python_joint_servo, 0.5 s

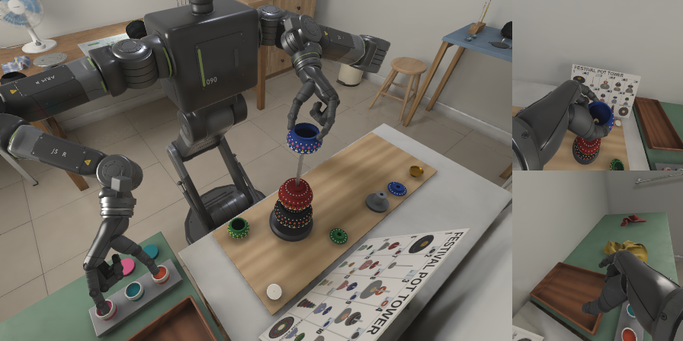R joints 80 89 -97 127 19 -72 157, 447 -463 995, 73 10 -67, 13 -99 0, 58, tips 15 -3 124, 15 97 125, 6 44 74, -10 41 66, -21 39 59. L joints 83 30 -65 128 44 -88 124, 440 -18 1154, 25 -68 -69, -94 -34 0, 34, tips 15 -13 124, 15 -79 125, 6 -45 63, -10 -43 56, -22 -42 51. Torso joints 323. Base. Camera 741 -383 1515, -55 41 -73, 61 79 -1
right.servo_j([1.393, 1.547, -1.692, 2.215, 0.324, -1.258, 2.745])
right.gripper.move(0.058)
right.move_thumb(0.015, -0.003, 0.124)
right.move_index(0.015, 0.097, 0.125)
right.move_middle(0.006, 0.044, 0.074)
right.move_ring(-0.010, 0.041, 0.066)
right.move_little(-0.021, 0.039, 0.059)
left.servo_j([1.444, 0.529, -1.137, 2.233, 0.765, -1.541, 2.164])
left.gripper.move(0.034)
left.move_thumb(0.015, -0.013, 0.124)
left.move_index(0.015, -0.079, 0.125)
left.move_middle(0.006, -0.045, 0.063)
left.move_ring(-0.010, -0.043, 0.056)
left.move_little(-0.022, -0.042, 0.051)
torso.move(0.323)
base.move(0.000, 0.000, 0.000)

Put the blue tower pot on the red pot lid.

right.gripper.move(0.059)
right.move_ring(-0.010, 0.041, 0.067)
left.servo_j([1.420, 0.533, -1.153, 2.237, 0.734, -1.527, 2.167])
left.gripper.move(0.020)
left.move_thumb(0.016, -0.028, 0.123)
left.move_index(0.016, -0.065, 0.124)
left.move_middle(0.006, -0.045, 0.062)
left.move_ring(-0.010, -0.044, 0.055)
left.move_little(-0.021, -0.041, 0.051)
